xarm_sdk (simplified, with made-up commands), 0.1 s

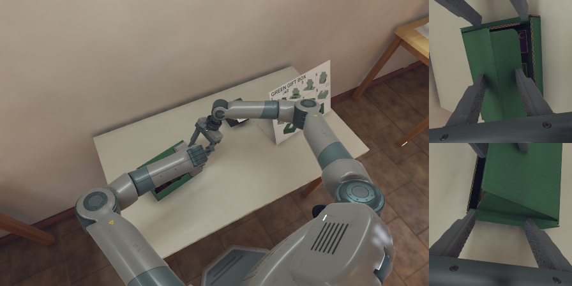R 644 -135 90, 0 49 -87, 100 0 0, 84. L 626 -32 144, 46 0 -89, -89 0 -46, 51. Base. Camera 161 203 1149, 38 -35 -85, -63 -78 4
right.set_servo_cartesian([644.0, -135.0, 90.4, 179.7, -29.4, 90.2])
right.set_gripper_position(555)
left.set_servo_cartesian([626.0, -31.9, 144.2, -152.4, 0.3, -90.0])
left.set_gripper_position(338)
base.move(0.0, 0.0, 0.0)

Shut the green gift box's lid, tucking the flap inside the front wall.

right.set_servo_cartesian([642.1, -135.5, 77.5, 180.1, -28.1, 90.0])
right.set_gripper_position(556)
left.set_servo_cartesian([618.5, -32.2, 124.8, -148.5, 0.1, -90.0])
left.set_gripper_position(358)
